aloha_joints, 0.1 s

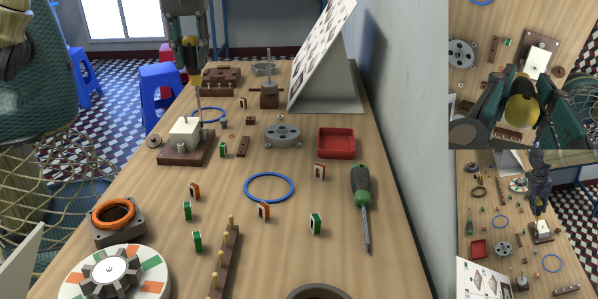R joints 149 -2 -52 99 28 -66 -131, 598 -607 212, 0 1 -100, -95 31 0, 30. Torso joints 412. Camera 562 -1341 423, 10 86 -51, 98 -16 -8
[2.606, -0.037, -0.906, 1.725, 0.489, -1.149, -2.294, 0.27, 0.412]

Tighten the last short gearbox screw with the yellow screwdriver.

[2.605, -0.037, -0.907, 1.725, 0.490, -1.151, -2.291, 0.19, 0.412]
